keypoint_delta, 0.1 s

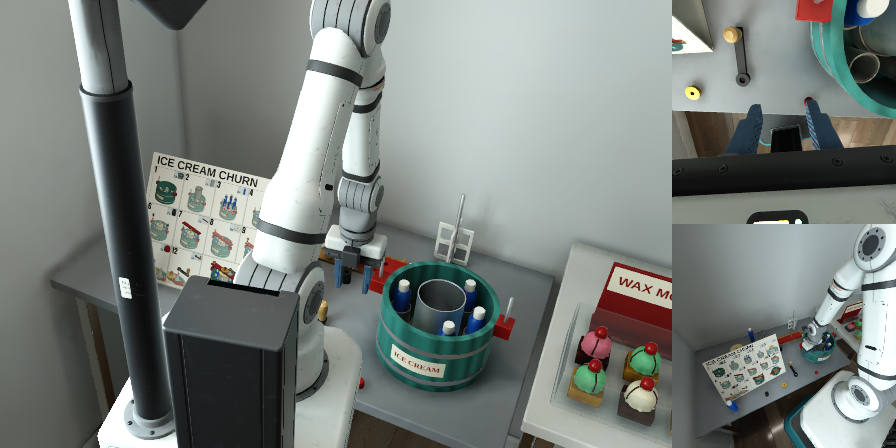R 88 915 1039, 1 100 0, 96 -1 -28, 44. Base. Camera 1852, 4 59 80, 100 -6 0

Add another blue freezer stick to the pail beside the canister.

R450501517498499502498500501 B500500500
